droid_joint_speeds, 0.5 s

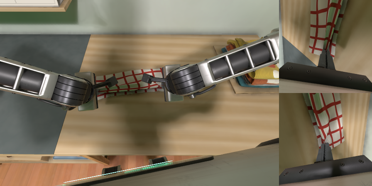R joints 82 45 -117 131 -150 76 15, 388 -160 828, 53 -3 -85, 84 -6 53, 2. L joints 94 29 -128 125 -144 68 23, 404 102 828, 53 -3 -85, -85 5 -53, 2. Torso joints 398. Base. Head -10 58. Camera 108 -12 1256, 52 -9 -85, -17 -98 0

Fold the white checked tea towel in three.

[-0.07, -0.01, -0.05, 0.06, -0.22, 0.10, 0.10, 1.00, -0.07, -0.01, -0.03, 0.08, -0.21, 0.13, 0.13, 0.97, 0.000, 0.000, 0.000, 0.000, 0.00, 0.00]
